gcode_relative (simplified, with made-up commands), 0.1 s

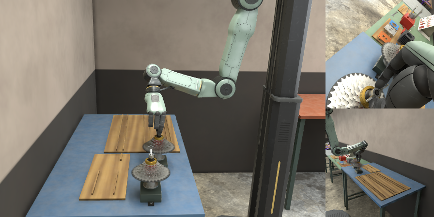R 433 192 179, 0 -1 -100, -24 97 -1, 7, tips 19 37 148, 21 74 149, 8 52 89, -13 48 78. Base. Camera 298 1452 678, 9 -95 -30, -99 -10 2

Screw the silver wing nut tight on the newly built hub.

G91 G1 X0.1 Y-0.4 Z-0.2 A-0.1 B-0.1 C-9.6 S12.5
M100 (thumb) -0.7 -3.4 1.8
M100 (index) -0.5 5.3 1.3
